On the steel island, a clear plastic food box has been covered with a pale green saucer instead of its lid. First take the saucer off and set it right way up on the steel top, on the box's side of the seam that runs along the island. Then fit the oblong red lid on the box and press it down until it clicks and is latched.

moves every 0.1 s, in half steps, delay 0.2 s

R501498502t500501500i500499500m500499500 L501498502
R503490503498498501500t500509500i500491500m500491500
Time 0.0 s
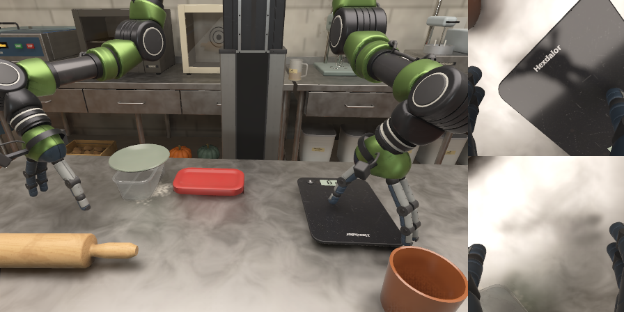C528 R409587369501600495409503542126t500425646i512574647m488574647e438518452 L564585352499600491440507579126t500575645i512426647m488426647e573512429

R507478506491498504500t500512500i500488500m500488500
R510460509483494510500t500511500i500489500m500489500
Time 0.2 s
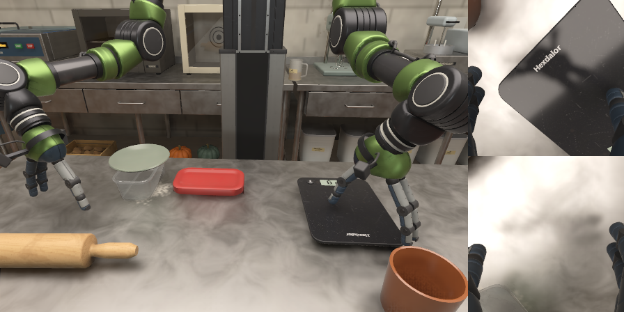C528 R409587369501600495409503542126t500426646i512573647m488573647e438518452 L564585352499600491440507579126t500575645i512426647m488426647e573512429

R515442512476492514500t500510499i500490499m500490499
R519426515471490517500t500511500i500489500m500489500
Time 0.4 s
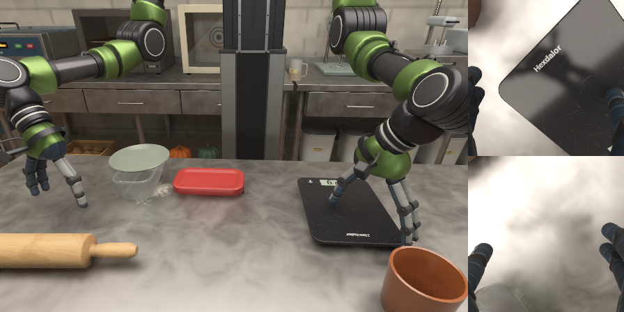C528 R410585370500600492409503541112t500435646i512564647m488564647e439519453 L564585352499600491440507579126t500575645i512426647m488426647e573512429

R521418516468490518500t500511500i500489500m500489500
R522416518466488520500t500512500i500488500m500488500
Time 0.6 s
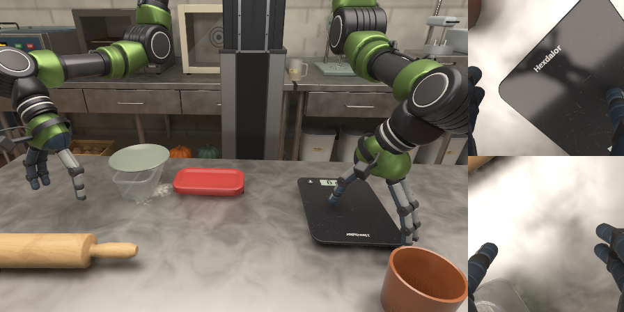C528 R411580370496599485408502539101t500440646i512558647m488558647e442521458 L564585352499600491440507579126t500575645i512426647m488426647e573512429

R526416519465488522500t500511500i500489500m500489500
R533418523469486525500t500511500i500489500m500489500
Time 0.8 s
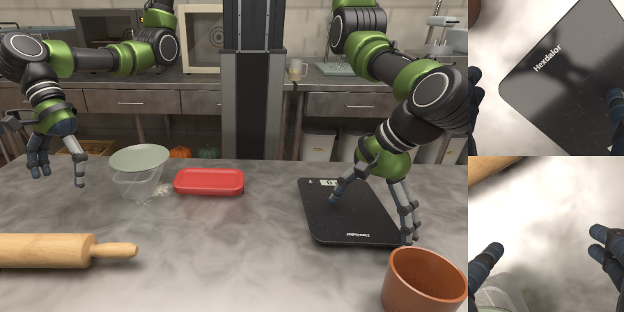C528 R412574371491597476407500536088t500447646i512552647m488552647e445524463 L564585352499600491440506579126t500575645i512426647m488426647e573512429

R542422530472484528500t500511500i500488500m500488500
R556432538479482532500t500505500i500496500m500496500
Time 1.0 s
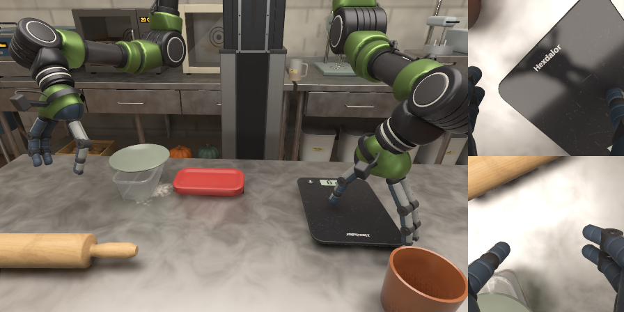C528 R414567372486593466405498533074t500454646i512545647m488545647e449526469 L564585352499600491440506579126t500575645i512426647m488426647e573512429

R569444543485480533500t500517497i500487498m500487498
R582460549495480536500t500503500i500498500m500498500
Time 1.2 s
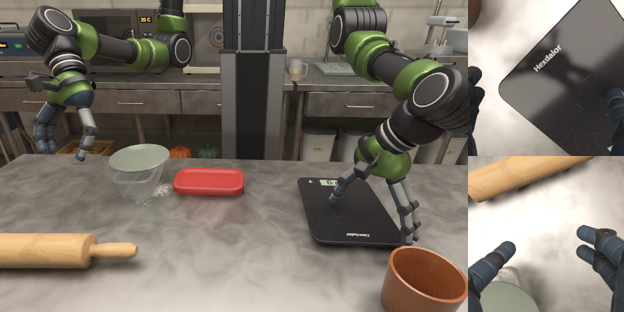C528 R417560374481589459404492528062t500460646i512538647m488538647e453527475 L564585352499600491440506579126t500575645i512426647m488426647e573512428

R589474553503482536500t500516497i500487498m500487498
R593486556509484537500t500495501i500502501m500502501
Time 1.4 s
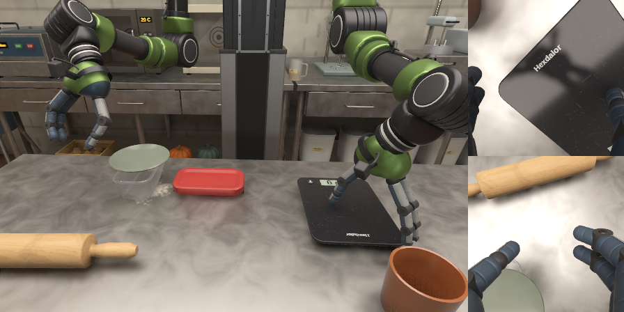C528 R423556378475585454404484524050t500467645i512534646m488534646e457528481 L564585352499600491440507579126t500575645i512426647m488426647e573512428

R592494558513484537500
R592498558515484537500
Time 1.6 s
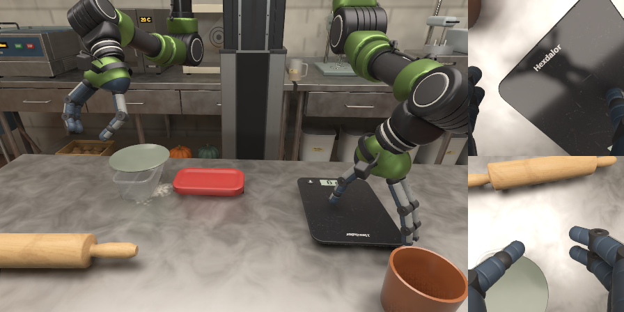C528 R430554382468582453405474518042t500471644i512530646m488530646e461528487 L564585352499600491440506579126t500575645i512426647m488426647e573512428

R592500558515484537500i500503500m500503500
R591504555515486535500t500499500
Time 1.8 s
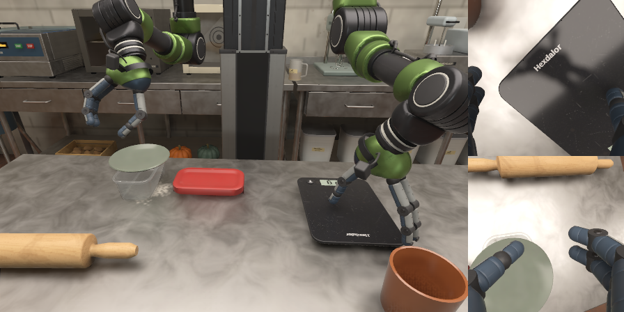C528 R438554387461580455408463513050t500466645i512533647m488533647e462528493 L564585352499600491440506579126t500575645i512426647m488426647e573512428

R589508555517486536500
R584516551519486536500
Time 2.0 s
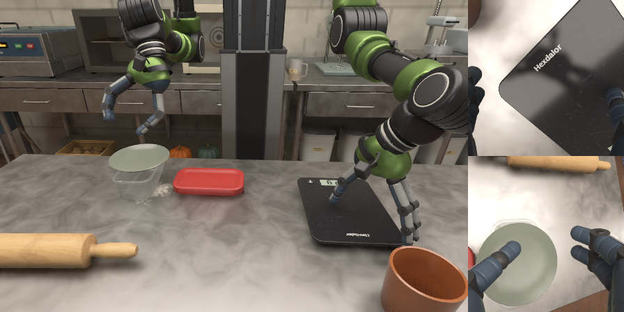C528 R445554391455578456412453507053t500464645i512534647m488534647e462528498 L564585352499600491440506579126t500575645i512426647m488426647e573512428

R578524548520488534500
R568538541522490535500
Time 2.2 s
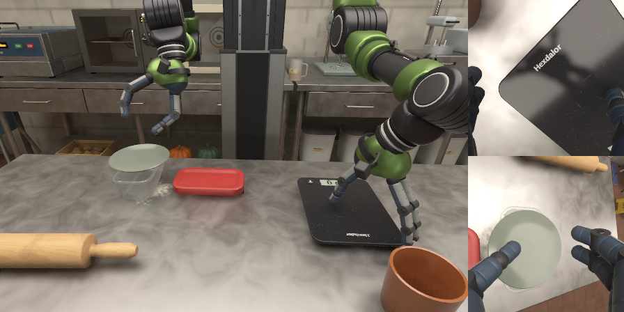C528 R452554395448575458417444502054t500464645i512535647m488535647e460527502 L564585352499600491440507579126t500575645i512426647m488426647e573512428

R557550534524492533500
R547560527525494531500
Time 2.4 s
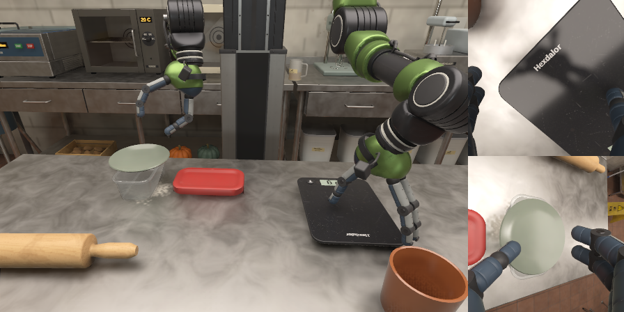C528 R459556399442572460423436495054t500464645i512535647m488535647e458527502 L564585352499600491440507579126t500575645i512426647m488426647e573512428

R538566522525496529500
R530560518522496525500
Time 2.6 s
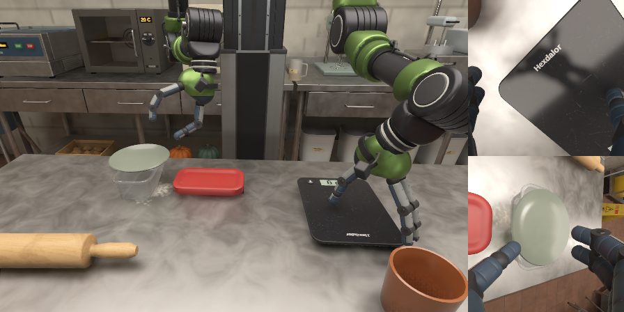C528 R463561402436568464430429489054t500464645i512535647m488535647e456527500 L564585352499600491440507579126t500575645i512426647m488426647e573512428

R523548514518498519500
R514530510511498513500
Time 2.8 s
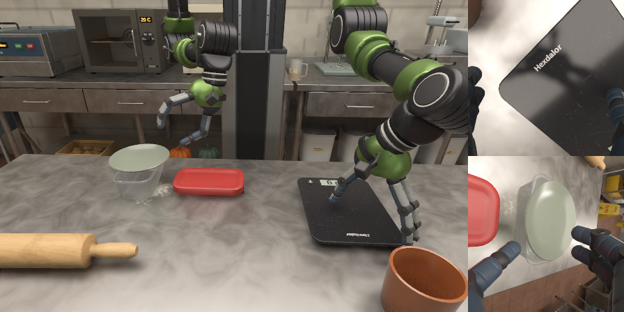C528 R466566404431565468437424483054t500464645i512535647m488535647e456528497 L564585352499600491440507579126t500575645i512426647m488426647e573512428

hold
hold
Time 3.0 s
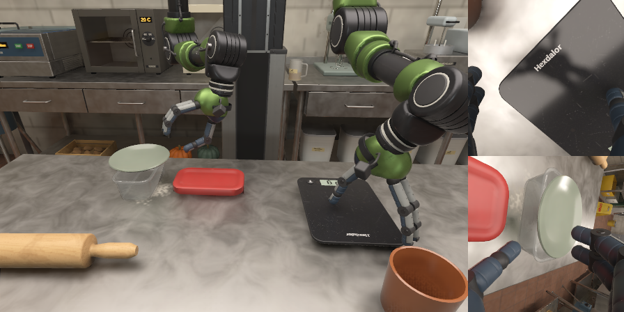C528 R468570405427562470441422479054t500464645i512535647m488535647e457528494 L564585352499600491440507579126t500575645i512426647m488426647e573512428

hold
hold
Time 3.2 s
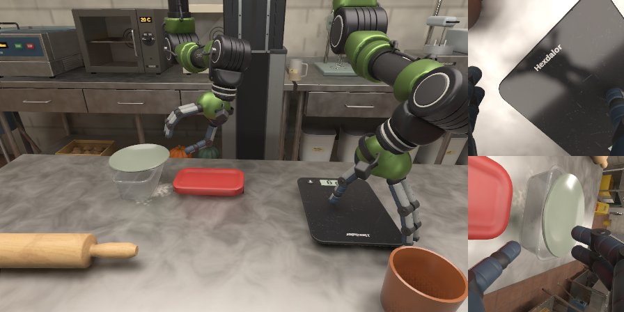C528 R468571405426561471443421478054t500464645i512535647m488535647e458528493 L564585352499600491440506579126t500575645i512426647m488426647e573512428

R499500502
hold
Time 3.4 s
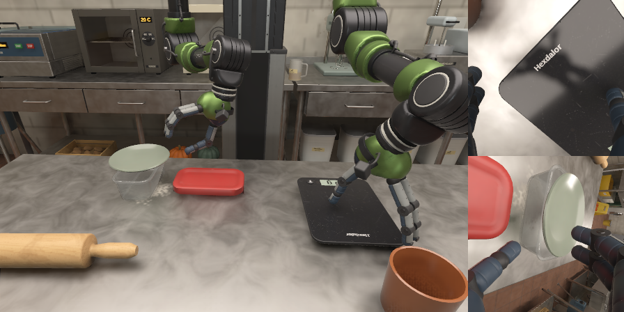C528 R468571405426561471443421478054t500464645i512535647m488535647e458528493 L564585352499600491440506579126t500575645i512426647m488426647e573512428

hold
R499500504
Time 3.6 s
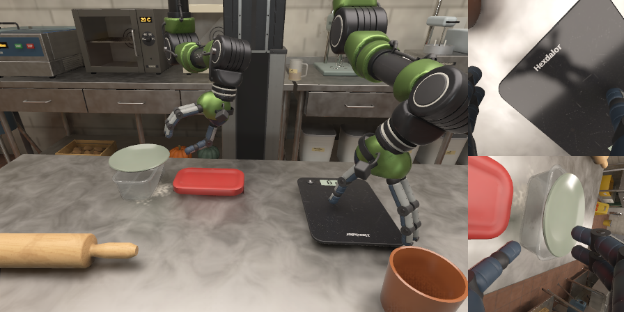C528 R468571405426561471443421478054t500464645i512535647m488535647e458528493 L564585352499600491440506579126t500575645i512426647m488426647e573512428

hold
hold
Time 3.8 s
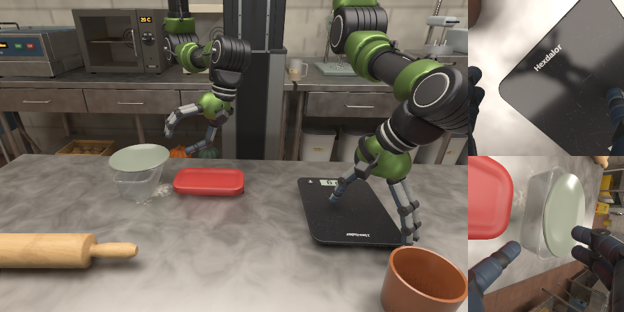C528 R468571405426561471443421478054t500464645i512535647m488535647e458528493 L564585352499600491440506579126t500575645i512426647m488426647e573512428

hold
R496504501t500505500i500495500m500495500
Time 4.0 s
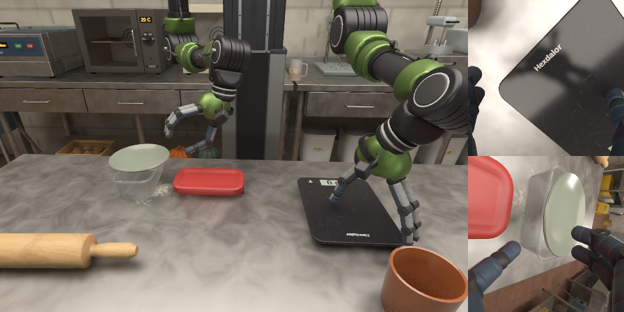C528 R468571405426561471443421478054t500464645i512535647m488535647e458528493 L564585352499600491440506579126t500575645i512426647m488426647e573512428

R490510497t500512500i500488500m500488500
R483516495t500512500i500488500m500488500
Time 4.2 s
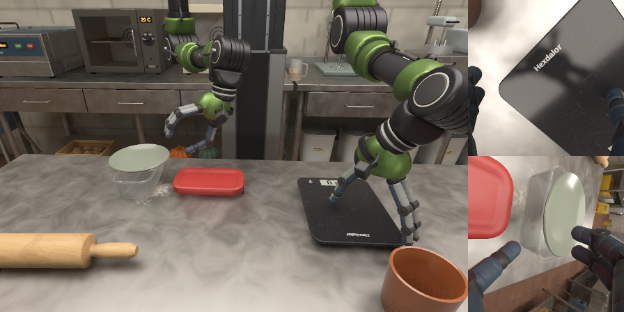C528 R468571405426561471443421478054t500464645i512535647m488535647e458528493 L564585352499600491440506579126t500575645i512426647m488426647e573512428

R477518494t500512500i500488500m500488500
R475520493t500503499i500497499m500497499
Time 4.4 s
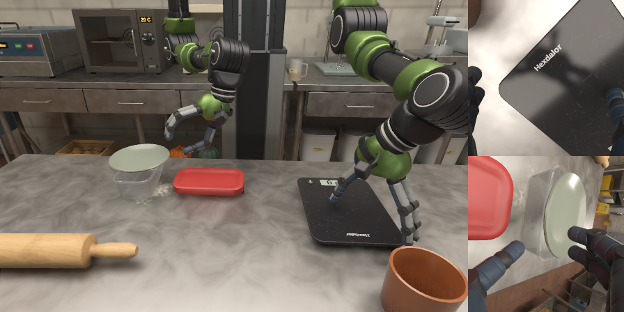C528 R467572405426561471443421478041t500471646i512528647m488528647e458528493 L564585352499600491440506579126t500575645i512426647m488426647e573512428

R475518493t500510497i500492498m500492498
R477518494t500502500i500499500m500499500
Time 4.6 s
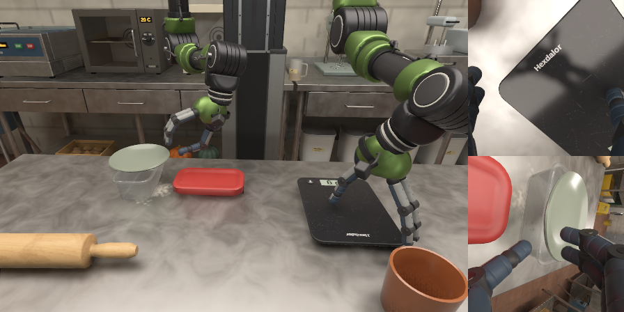C528 R465574404426561471443421478028t500477646i512522647m488522647e458528494 L564585352499600491440506579126t500575645i512426647m488426647e573512428

R479516494t500510497i500493498m500493498
R483514495t500499502i500499501m500499501
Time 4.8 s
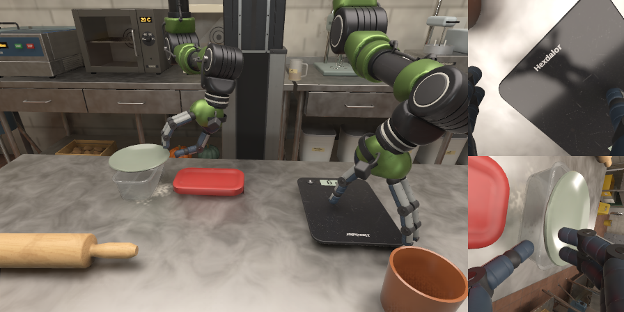C528 R463576403426561471443421478022t500481644i512520646m488520646e458528494 L564585352499600491440506579126t500575645i512426647m488426647e573512428

R485510496t500505499i500496499m500496499
Rt500496502i500501501m500501501
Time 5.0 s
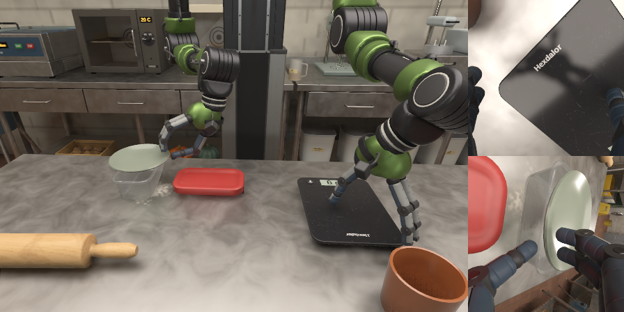C528 R462577403426561471443421478017t500484644i512517645m488517645e458528494 L564585352499600491440506579126t500575645i512426647m488426647e573512428

Ri500501501m500501501
R498500501
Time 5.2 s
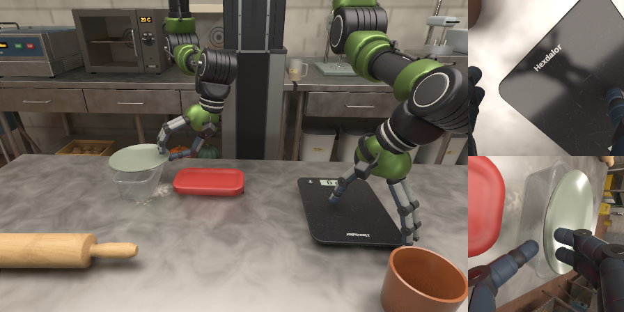C528 R461578402426561471443421478015t500484644i512516646m488516646e458528494 L564585352499600491440506579126t500575645i512426647m488426647e573512428

R499500502t500503501i500498501m500498501
Ri500495500m500495500
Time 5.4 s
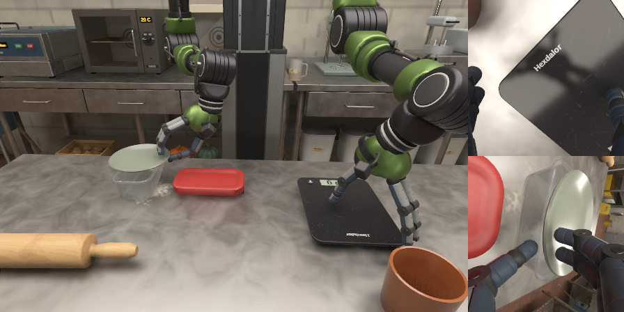C528 R460578402426561471443421478019t500482645i512517646m488517646e458528494 L564585352499600491440506579126t500575645i512426647m488426647e573512428

Rt500505500
Rt500506500i500495500m500495500
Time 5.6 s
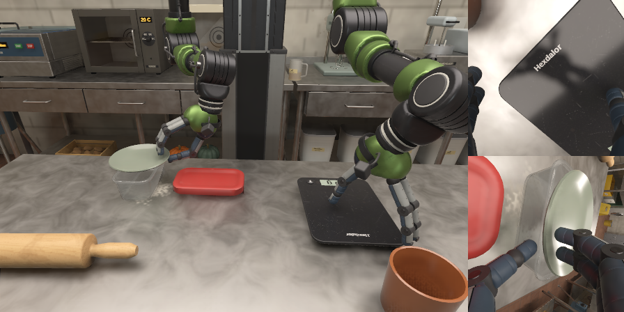C528 R460578402426561471443421478017t500483646i512517647m488517647e458528494 L564585352499600491440506579126t500575645i512426647m488426647e573512428

Rt500506500i500495500m500495500
Rt500506500i500495500m500495500
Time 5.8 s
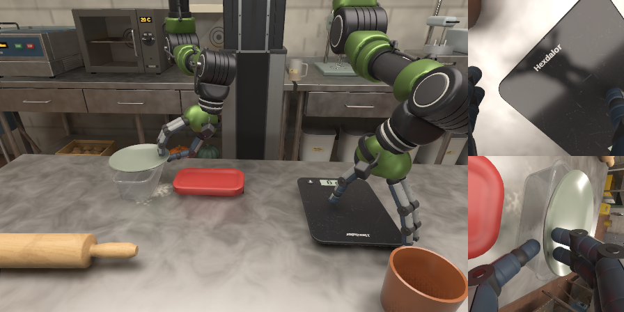C528 R460578402426561471443421478011t500486646i512513647m488513647e458528494 L564585352499600491440506579126t500575645i512426647m488426647e573512428

Rt500506500i500499500m500495500
Ri500501500m500494500
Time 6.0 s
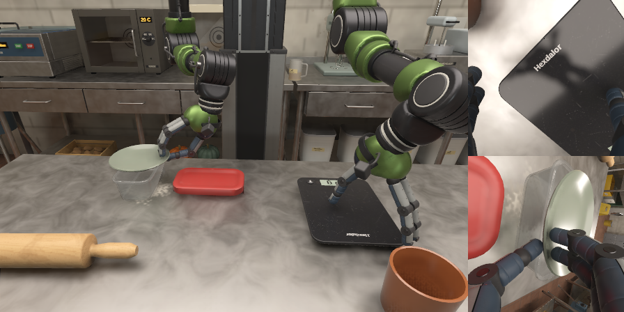C528 R460578402426561471443421478005t500490646i512512647m488511647e458528494 L564585352499600491440506579126t500575645i512426647m488426647e573512428

Rt500508496i500492497m500494497
Rt500516490i500485493m500487493
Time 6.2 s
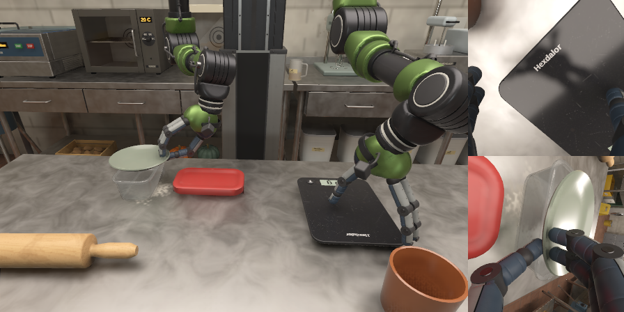C528 R460578402426561471443421478003t500491646i512512647m488510647e458528494 L564585352499600491440506579126t500575645i512426647m488426647e573512428

Rt500522486i500479490m500482490
Ri500481491
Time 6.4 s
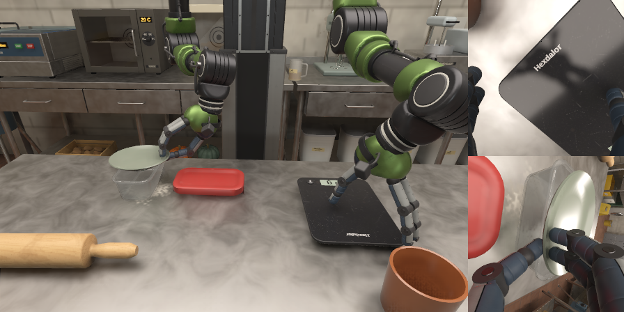C528 R460578402426561471443421478001t500492646i512511647m488509647e458528494 L564585352499600491440506579126t500575645i512426647m488426647e573512428

Ri500482492
hold
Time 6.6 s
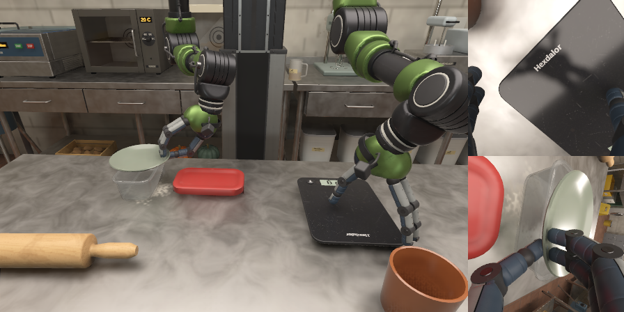C528 R460578402426561471443421478000t500493645i512509646m488509646e458528494 L564585352499600491440506579126t500575645i512426647m488426647e573512428

hold
hold
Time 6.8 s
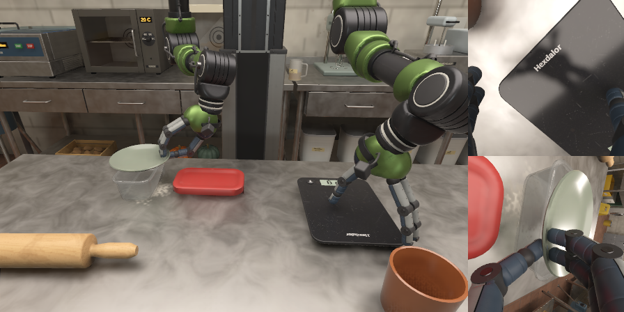C528 R460578402426561471443421478000t500493645i512509646m488509646e458528494 L564585352499600491440506579126t500575645i512426647m488426647e573512428

R494480500
R488458499
